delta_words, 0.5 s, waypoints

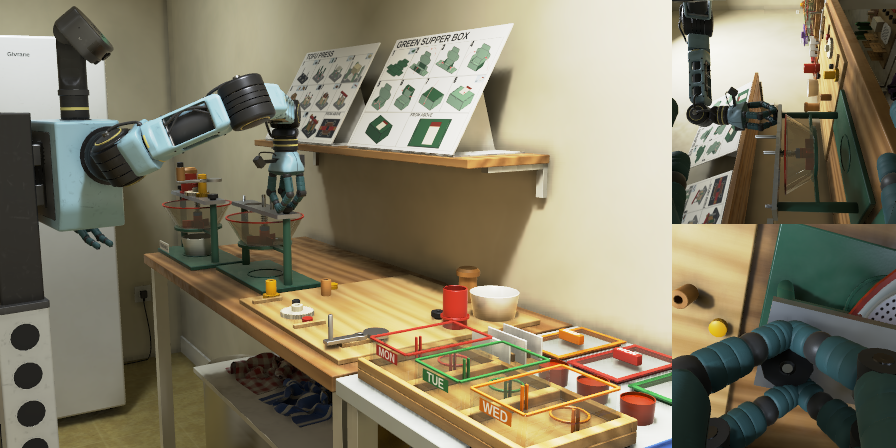R -120 242 1741, 0 100 0, -68 0 73, 0, tips 20 -1 126, 19 6 130, -19 10 131, -19 3 126. L -621 293 1902, 73 -3 -68, 4 100 0, 112, tips 19 66 131, 19 -66 131, -19 -66 131, -19 66 131. Base. Camera 448, 0 16 99, 100 1 0

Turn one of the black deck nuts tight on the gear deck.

R left 1 up 1 away 1 cw 16t498511495i500471483m500471482r500518489 L right 0 tipaway 0 B500500500
